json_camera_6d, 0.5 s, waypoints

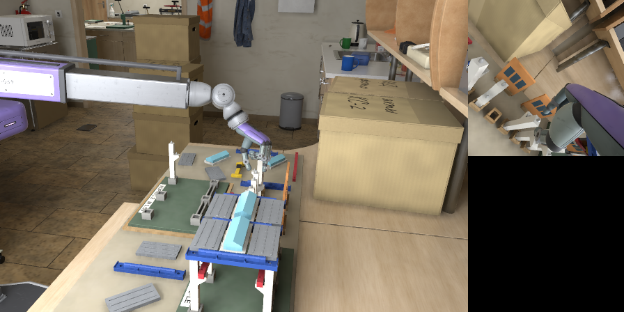R 68 33 1208, -6 99 15, 98 8 -16, 13, tips 15 25 122, 15 70 123, 6 36 86, -9 31 78, -18 32 70. Base. Camera 673, 2 -92 -38
{"arm": {"position": [0.068, 0.033, 1.208], "rotation": [0.171, -0.136, 0.976, 0.983, 0.084, -0.160], "gripper": 0.013, "thumb": [0.015, 0.025, 0.122], "index": [0.015, 0.070, 0.123], "middle": [0.006, 0.036, 0.086], "ring": [-0.009, 0.031, 0.078], "little": [-0.018, 0.032, 0.070]}, "base": [0.000, 0.000, 0.000]}

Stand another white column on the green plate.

{"arm": {"position": [0.067, 0.052, 1.217], "rotation": [0.170, -0.142, 0.975, 0.983, 0.089, -0.158], "gripper": 0.010, "thumb": [0.015, 0.027, 0.122], "index": [0.015, 0.066, 0.123], "middle": [0.006, 0.036, 0.086], "ring": [-0.009, 0.031, 0.077], "little": [-0.018, 0.032, 0.070]}, "base": [0.000, 0.000, 0.000]}
